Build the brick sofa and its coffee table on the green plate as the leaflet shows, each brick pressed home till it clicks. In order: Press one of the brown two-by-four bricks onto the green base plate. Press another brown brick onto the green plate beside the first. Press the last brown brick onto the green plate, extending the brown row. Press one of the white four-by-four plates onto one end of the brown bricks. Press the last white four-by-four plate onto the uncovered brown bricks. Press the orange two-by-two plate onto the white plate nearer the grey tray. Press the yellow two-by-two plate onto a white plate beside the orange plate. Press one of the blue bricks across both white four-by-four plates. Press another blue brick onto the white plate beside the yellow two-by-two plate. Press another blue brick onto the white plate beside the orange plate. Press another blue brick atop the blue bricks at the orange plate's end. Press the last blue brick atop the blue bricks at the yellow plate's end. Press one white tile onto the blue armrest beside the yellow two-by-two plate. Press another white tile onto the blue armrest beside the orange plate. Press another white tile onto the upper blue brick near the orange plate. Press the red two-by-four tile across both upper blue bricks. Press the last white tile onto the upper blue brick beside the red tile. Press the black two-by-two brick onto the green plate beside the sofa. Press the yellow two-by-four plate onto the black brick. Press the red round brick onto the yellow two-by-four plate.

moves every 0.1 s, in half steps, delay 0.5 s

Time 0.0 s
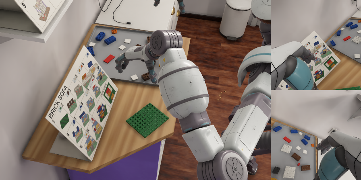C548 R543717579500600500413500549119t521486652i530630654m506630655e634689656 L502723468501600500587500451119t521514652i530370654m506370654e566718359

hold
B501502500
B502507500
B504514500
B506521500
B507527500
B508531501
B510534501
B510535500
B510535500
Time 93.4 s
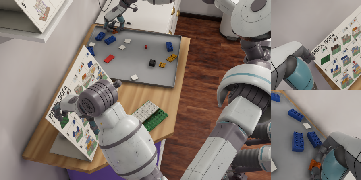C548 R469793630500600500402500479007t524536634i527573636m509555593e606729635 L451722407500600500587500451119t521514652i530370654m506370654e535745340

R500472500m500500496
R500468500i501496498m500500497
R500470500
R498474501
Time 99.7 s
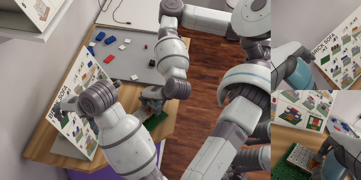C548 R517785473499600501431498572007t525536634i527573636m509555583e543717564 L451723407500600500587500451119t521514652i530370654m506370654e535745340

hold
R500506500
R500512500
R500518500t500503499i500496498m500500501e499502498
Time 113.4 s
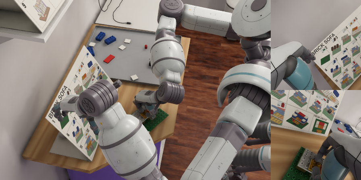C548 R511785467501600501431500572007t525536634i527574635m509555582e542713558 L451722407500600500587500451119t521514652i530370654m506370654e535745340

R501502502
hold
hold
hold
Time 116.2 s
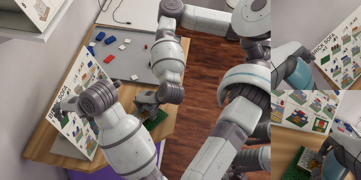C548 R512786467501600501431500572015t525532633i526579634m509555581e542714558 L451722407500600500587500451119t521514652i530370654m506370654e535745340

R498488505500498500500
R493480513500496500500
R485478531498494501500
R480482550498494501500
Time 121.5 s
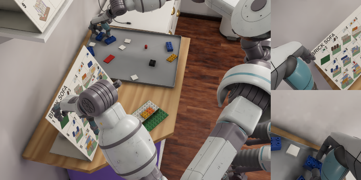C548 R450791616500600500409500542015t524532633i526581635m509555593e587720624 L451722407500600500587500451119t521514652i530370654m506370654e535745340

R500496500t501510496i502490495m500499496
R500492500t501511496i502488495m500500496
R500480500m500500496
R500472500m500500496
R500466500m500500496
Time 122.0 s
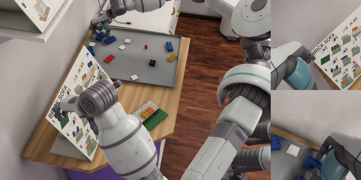C548 R450791616500600500409500542013t524533633i526579636m509555591e587720624 L451722407500600500587500451119t521514652i530370654m506370654e535745340

R500468500e497480499
R498474501m500500496e499478498
R500482500e497490499
R500490500m500501497e500496500
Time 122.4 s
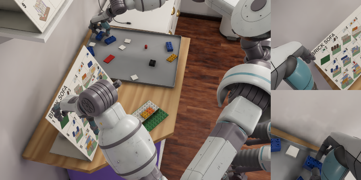C548 R450788616500600500409500542013t525533634i527579636m509555586e587719624 L451723407501600500587500451119t521514652i530370654m506370654e535745340

hold
hold
hold
R503496494499502498500
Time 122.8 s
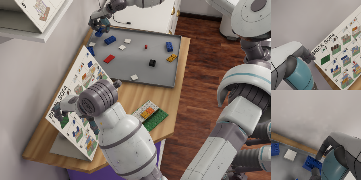C548 R450782617500600500409500542013t525533634i527579636m509555581e587715624 L451722407500600500587500451119t521514652i530370654m506370654e535745340

R506494485
R512492473500504500500
R519494460500506500500
R524496445500506500500
R530498430500506500500e506486503
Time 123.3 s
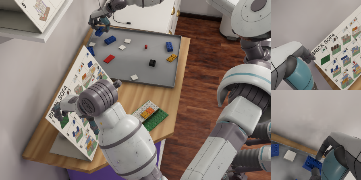C548 R450782617500600500409500542013t525533634i527579636m509556579e587715624 L451723407500600500587500451119t521514652i530370654m506370654e535745340

R535498419499506498500e502480499
R538496408499504498500e498480497
R541494401499504498500
R544498399501506497500
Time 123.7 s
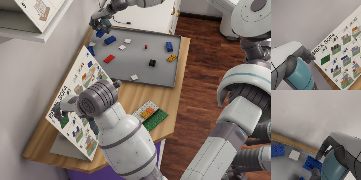C548 R452780611500600500411500545013t525533634i527579636m509556579e588714624 L451723407501600500587500451119t521514652i530370654m506370654e535745340

R542494399499506498500e486482487
R542494399499506498500
R543492398499506498500
R543496398501506497500e474486478
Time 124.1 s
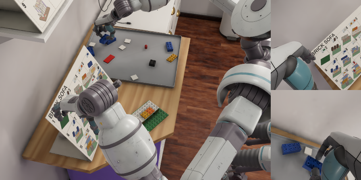C548 R459779595500600500412500548013t525533634i527579636m509556579e589710625 L451722407500600500587500451119t521514652i530370654m506370654e535745340

R543494398501504497500e468482472
R543494398499504498500e467484470
R543496398498506497500e463490466
R543494398499506498500e461490463
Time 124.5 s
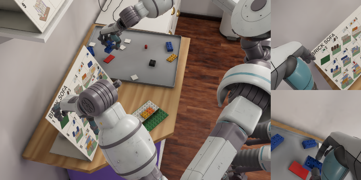C548 R468779574499600500415500552013t525533634i527579636m509556579e587707623 L451722407500600500587500451119t521514652i530370654m506370654e535745340

R542496396499506498500e454492455
R542496396499506498500e451492450
R543502398500506496500e449496446
R542494399501504497500e451488441
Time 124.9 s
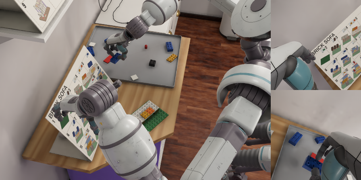C548 R477778553500600500417500555013t525533634i527579636m509556579e581705618 L451723407501600500587499451119t521514652i530370654m506370654e535745340

R543496398501504497500e451494441
R543498398500506500500e448498433
R544504399499506498500e449504430
R541498401499506498500e453496428
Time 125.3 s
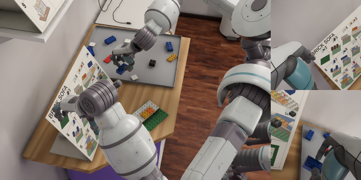C548 R486777531500600499419501559013t525533634i527579636m509556579e572703609 L452723407501600500587499451119t521514652i530370654m506370654e535746340

R539500407499506498500e455502429
R538500412e460500429
R531502425500504500500
R528506436499506498500
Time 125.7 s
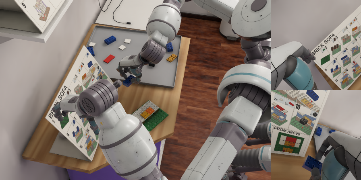C548 R495777510500600499422501562013t525533634i527579636m509556579e562702597 L452723407501600500587499451119t521514652i530370654m506370654e535745340

R523512448499506498500
R516514459500506500500
R510516474500506500500
R507516484
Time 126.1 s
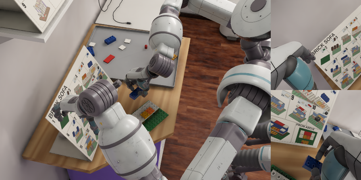C548 R503777490500600498424502565013t525533634i527579636m509556579e553702582 L451723407501600500587499451119t521514652i530370654m506370654e535745340

R503514494499504498500
R501512497
hold
R500504500
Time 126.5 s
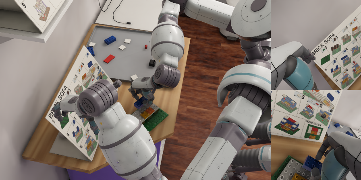C548 R508779479500600498427502569013t525533634i527579636m509556579e547704572 L451723407501600500587499451119t521514652i530370654m506370654e535745340

hold
hold
hold
R503502498
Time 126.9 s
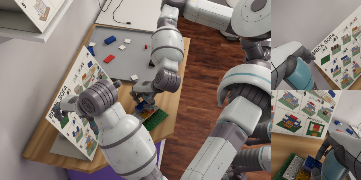C548 R508782477501600498429502571013t525533634i527579636m509556579e546707569 L451722407500600500587500451119t521514652i530370654m506370654e535745340

R504504495e499494494
R503506496
R502504499
R502504499
Rt501512494i501489495m500500499
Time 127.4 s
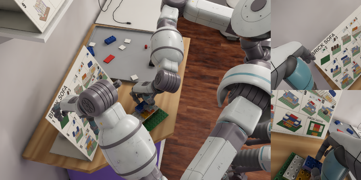C548 R508782476501600498429502571013t525533634i527579636m509556579e546707569 L451723407500600500587500451119t521514652i530370654m506370654e535745340

R500502500
hold
hold
R500508500t502516492i503485493m500500501e498516501
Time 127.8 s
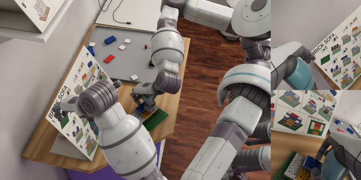C548 R509783476501600498429502571013t525533634i527579636m509556579e546707568 L451723407500600500587500451119t521514652i530370654m506370654e535745340

R500514500t502519491i503482492e496532497
R500520500i503482491e497542502
R500528500e497546502
R499530498m500500499
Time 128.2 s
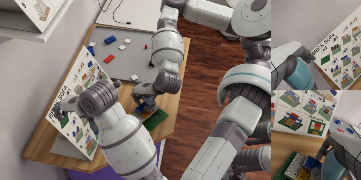C548 R509783476501600498429502570013t525534634i526579636m509556578e546707568 L451723407500600500587500451119t521514652i530370654m506370654e535745340

R499528498
R500526500
hold
hold
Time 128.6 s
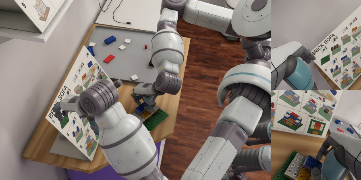C548 R509784476501600498429502571013t525534634i526579636m509556579e545711569 L452722407500600500587500451119t521514652i530370654m506370654e535745340

hold
R498512501t501514495i503485494
R498500501t500505499i501495499
R498496501t500499500i500501500
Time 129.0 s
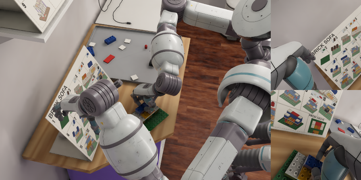C548 R509785476500600497429502571013t525534633i526580635m509556578e545714569 L452722407500600500587500451119t521514652i530370654m506370654e535745340

R500492500
R500482500
R500472500501500502500t500498500i500502500
R496464509501494502500t500495500i499506500m500499506
R490460524500486500500t500491502i499509500m500499507e518458531
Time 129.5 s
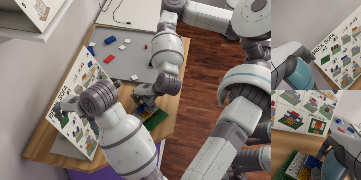C548 R509785476501600497429502571013t525534633i526580636m509556578e545714569 L452722407500600500587500451119t521514652i530370654m506370654e535745340

R482464549500478500500t499490505i498511502m500501509e534430557
R476474571500472500500t496490511i498510507m500500508e548436581
R473484586498470501500t495490514i497509512m500500507e559464600
R467494597497470499500t498491514i497511516e562508610 Le500496500
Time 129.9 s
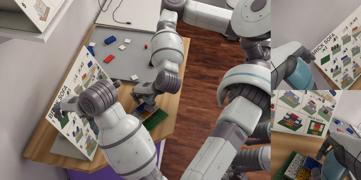C548 R509782476501600498429502571015t525533633i526581635m509556578e545713569 L451722407500600500587500451119t521514652i530370654m506370654e535745340

R465498600498470501500t502490509i499506511e568526613
R462502604498470501500t503493505i500508506e573524606
R465502605500470500500t501496502m500500501e576510595
R465500605500470500500t501499501e581508590
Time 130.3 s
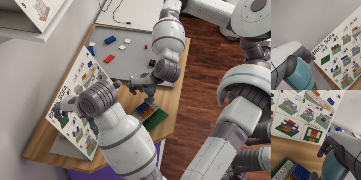C548 R506775485501600499420501560032t524522639i524593638m509555588e551702580 L451723407500600500587500451119t521514652i530370654m506370654e535746340

R464500603498470501500t501499500e581512583
R463502606498470501500t499499499
R463504606498470501500
R462504604499470503500
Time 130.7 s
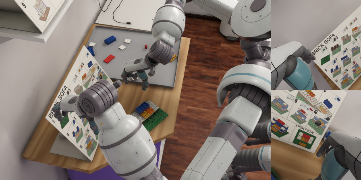C548 R499774505501600498409502541050t523509653i522604654m509555592e565704602 L451723407500600500587500451119t521514652i530370654m506370654e535746340

R464504603499470503500t499500500e563514547
R464504603498472501500e558514541
R464504603498472501500e552516535
R464502603498470501500e542514527
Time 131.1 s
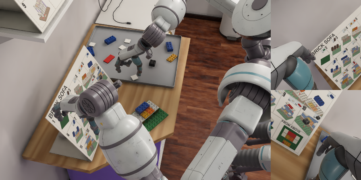C548 R492774527502600499402502519053t523508654i522608655m509555593e581706618 L452722407500600500587500451119t521514652i530370654m506370654e535746340

R464504603499470503500
R463506606501470502500
R463506606500470500500
R464504603500470500500
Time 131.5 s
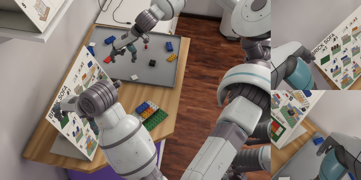C548 R484775548502600500400502498053t522507653i522608655m509555593e594709628 L451723407500600500587500451119t521514652i530370654m506370654e535746340

R465504600499470503500e498528501
R467504597501470502500
R468504589501470502500
R471508576501470502500
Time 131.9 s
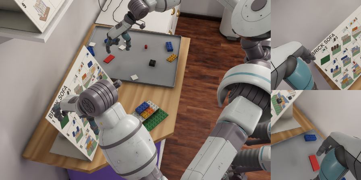C548 R477775570501600500403501476053t522508653i522608655m509555593e601713632 L452722407500600500587500451119t521514652i530370654m506370654e535745340

R476516564501472502500
R482520549500476500500
R489524534502480499500
R494522517503486501500
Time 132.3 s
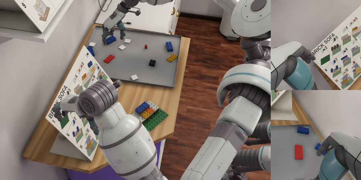C548 R470776591501600500410501456053t522508653i522608655m509555593e601720633 L451723407500600500587500451119t521514652i530370654m506370654e535745340

R498516505503492501500
R501510502
hold
R500502500
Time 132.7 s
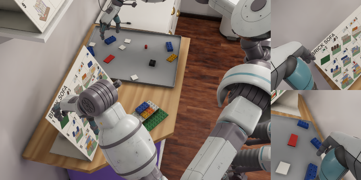C548 R465779605500600499421500438053t522508653i522608655m509555593e595727629 L451722407500600500587500451119t521514652i530370654m506370654e535745340

hold
hold
R499522498t500504500i500496500e497502499
R499542498t500506498i500495498
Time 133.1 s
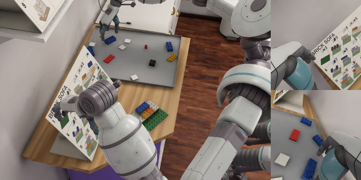C548 R464782608500600500426500433053t522508653i522608655m509555593e593729628 L451722407500600500587500451119t521514652i530370654m506370654e535745340

R500544500t500506497i500495497
R500528500t500505493i500495492
Rt500504493i500495491
R499502498t500502495i501496492
Rt500502496i501497494
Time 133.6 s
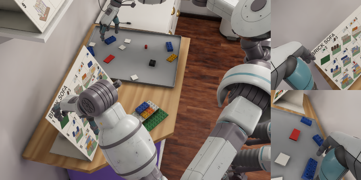C548 R464784607500600500426500433052t522508653i522608655m509555593e593729628 L451722407500600500587500451119t521514652i530370654m506370654e535745340

Rt501504499i500498502m500500499
Rt501507499i500496503m500500496
Rt500508500i500493503
Rm500500496
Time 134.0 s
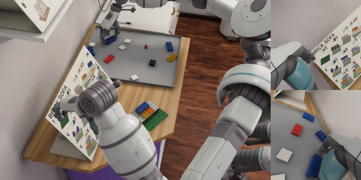C548 R464790607500600500426500433040t522516647i522599647m509555593e593733627 L451723407500600500587500451119t521514652i530370654m506370654e535745340

Rt500507499i501492499m500500496
R500496500m500500496
R500490500m500500496
R500480500m500500496
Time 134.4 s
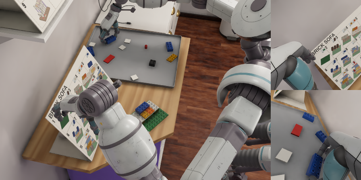C548 R464790607500600500426500433038t523518644i522599646m509555592e592732627 L451723407500600500587500451119t521514652i530370654m506370654e535745340

R500472500
R500466500m500500496
R500468500
R500476500e503482501
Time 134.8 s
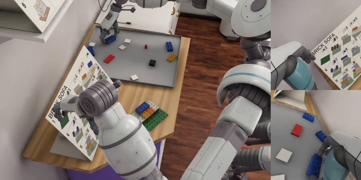C548 R464790607500600500426500433037t522519644i522598647m509555586e592732627 L451723407500600500587500451119t521514652i530370654m506370654e535745340

R500484500m500501498
R500490500
hold
hold
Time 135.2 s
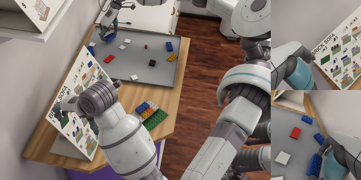C548 R464785607500600500426500433037t522518644i522598646m509555582e593730628 L451722407500600500587500451119t521514652i530370654m506370654e535745340

R502496495500506500500
R506494485500514500500
R511494471500520500500
R515496457500522500500
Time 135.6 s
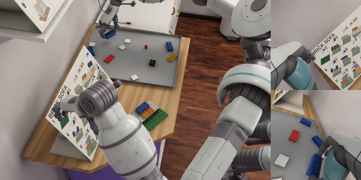C548 R464781607500600500426500433038t522518644i522598646m509556579e593728628 L451722407500600500587500451119t521514652i530370654m506370654e535745340

R519494441501524502500
R524494429501524502500e530470517
R528496415499524503500e524466514
R532494406499524503500e513464507
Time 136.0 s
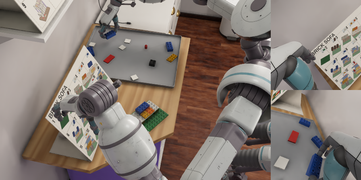C548 R464780606500600500423500437038t522518644i522598646m509556579e594727629 L451723407501600500587500451119t521514652i530370654m506370654e535745340

R535494400500524500500e508464502
R535492395500524500500e498464497
R534496394500524500500e485470490
R532492395500524500500
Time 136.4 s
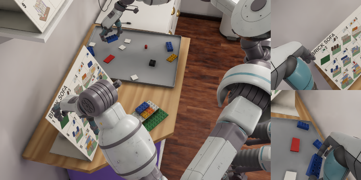C548 R468779594500600501413500451038t522518644i522598646m509556579e600723632 L451723407501600500587500451119t521514652i530370654m506370654e535745340

R534490394500526500500
R534492394500526500500
R532492395500524500500e456476470
R531492393502524499500
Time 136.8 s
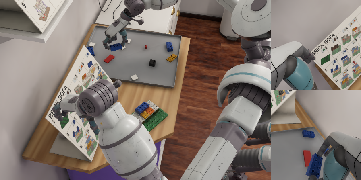C548 R475778574499600502406500467038t522518644i522598646m509556579e602715633 L452723407501600500587500451119t521514652i530370654m506370654e535745340

R531492393502524499500
R530494391502524499500
R530496394503524501500e425486437
R529496392503526501500e422478427
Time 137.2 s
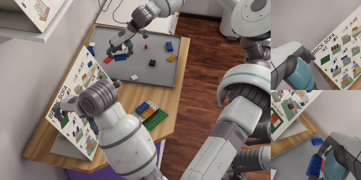C548 R482777552499600502401499485038t522518644i522598646m509556579e596711629 L451722407501600500587499451119t521514652i530370654m506370654e535745340

R529496392502526499500e421484421
R525494390502524499500e420484412
R528504390502524499500e420492403
R523498390502524499500e424490398
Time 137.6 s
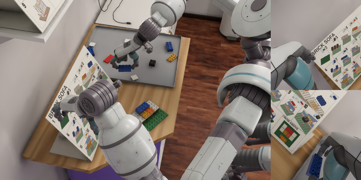C548 R488775530499600503400499502038t522518644i522598646m509556579e584707620 L451723407501600500587499451119t521514652i530370654m506370654e535745340

R524500392502524499500e429494391
R523500395502524499500e434496388
R519496400503524501500e441494384
R521506408503524498500e449508393
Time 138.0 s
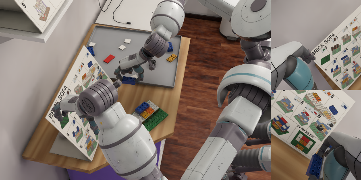C548 R494775507499600504402499521038t522518644i522598646m509556579e568704605 L452723407501600500587499451119t521514652i530370654m506370654e535745340

R514498419502524499500e459506399
R515506432502524499500e467512408
R509516451503524501500e475516427
R505526468503524501500e481520442
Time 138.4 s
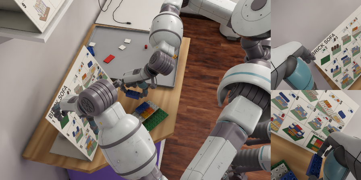C548 R498774485500600504407498538038t522519644i522598646m509556579e553702583 L451722407500600500587500451119t521514652i530370654m506370654e535745340

R502530483502524499500e486522459
R501526493500522500500e491520471
R500518500500516500500e495514482
R501512502502512499500
